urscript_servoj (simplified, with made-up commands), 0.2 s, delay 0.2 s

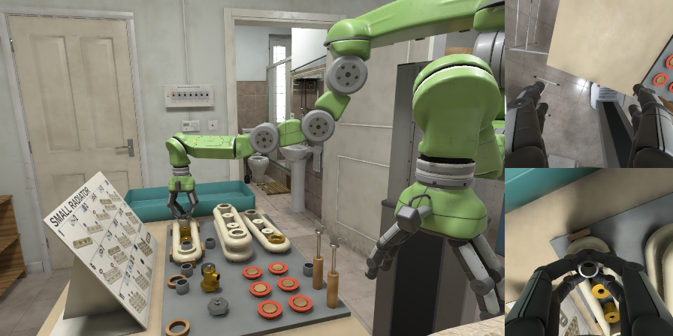R joints 44 28 37 27 144 112 -41, 478 -584 70, 0 1 -100, -77 63 0, 5, tips 19 -10 145, 18 10 145, -18 13 145, -18 -13 146. L joints 8 -27 96 48 68 -158 150, 461 251 211, 0 0 -100, 0 -100 0, 126, tips 18 74 147, 18 -74 147, -18 -74 147, -18 74 147. Torso joints 832. Base. Camera 849 405 458, -55 -81 -21, -82 57 -2
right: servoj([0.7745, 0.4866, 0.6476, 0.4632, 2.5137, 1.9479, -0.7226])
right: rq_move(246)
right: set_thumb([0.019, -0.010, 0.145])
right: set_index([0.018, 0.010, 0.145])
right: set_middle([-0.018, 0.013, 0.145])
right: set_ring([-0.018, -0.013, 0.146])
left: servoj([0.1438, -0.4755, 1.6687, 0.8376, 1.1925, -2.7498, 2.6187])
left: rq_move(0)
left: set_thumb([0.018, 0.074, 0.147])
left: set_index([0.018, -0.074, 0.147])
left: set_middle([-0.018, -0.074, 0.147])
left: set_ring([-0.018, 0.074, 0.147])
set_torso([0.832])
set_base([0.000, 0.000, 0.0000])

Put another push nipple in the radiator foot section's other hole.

right: servoj([0.7733, 0.4850, 0.6443, 0.4663, 2.5172, 1.9420, -0.7186])
right: rq_move(255)
right: set_thumb([0.019, -0.010, 0.144])
right: set_index([0.018, 0.008, 0.143])
right: set_middle([-0.018, 0.008, 0.143])
right: set_ring([-0.018, -0.008, 0.143])
set_base([0.000, 0.000, -0.0001])
